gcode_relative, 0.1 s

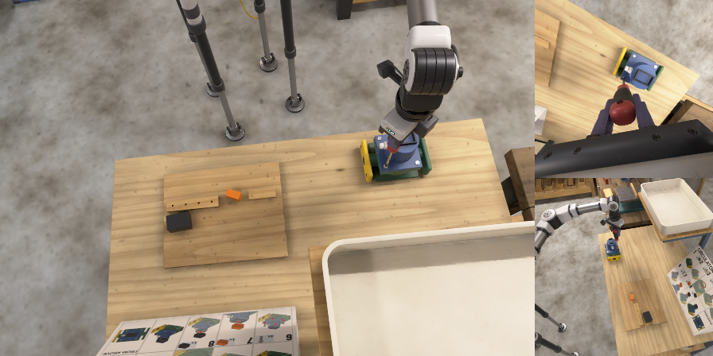R 842 75 236, 1 1 -100, -31 95 1, 31. Base. Camera 1072 -254 995, -34 6 -94, 43 90 -9

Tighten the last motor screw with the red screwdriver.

G91 G1 X-0.1 Y-0.4 Z0.0 A0.2 B-0.1 C10.4 S21.6
